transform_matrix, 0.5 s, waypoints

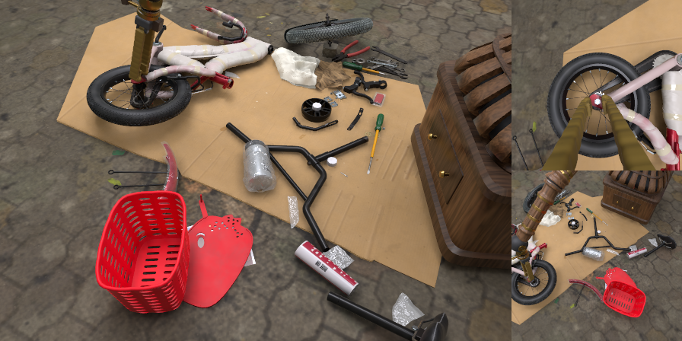R 1221 -342 178, 31 1 -95, -28 -96 -10, 26. Camera 759 865 1033, 3 -67 -74, -100 -6 1
matrix: 0.911 -0.275 0.306 1.221 -0.291 -0.957 0.008 -0.342 0.290 -0.097 -0.952 0.178; gripper: 0.026

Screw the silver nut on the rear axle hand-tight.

matrix: 0.912 -0.275 0.306 1.221 -0.294 -0.956 0.015 -0.342 0.288 -0.104 -0.952 0.177; gripper: 0.011
